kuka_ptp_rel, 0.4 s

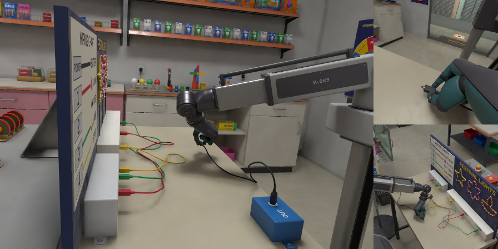R joints 25 74 135 -37 -101 167, 476 -355 46, 0 -47 -88, -100 1 -1, 0, tips 16 34 121, 16 59 122, 7 33 73, -8 28 67, -17 31 58. Torso joints 703. Base. Camera 875 633 363, -31 -92 -23, -95 30 7

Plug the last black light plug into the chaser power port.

PTP_REL {A1 -2.45, A2 0.74, A3 -8.8, A4 -0.82, A5 0.16, A6 -1.46}
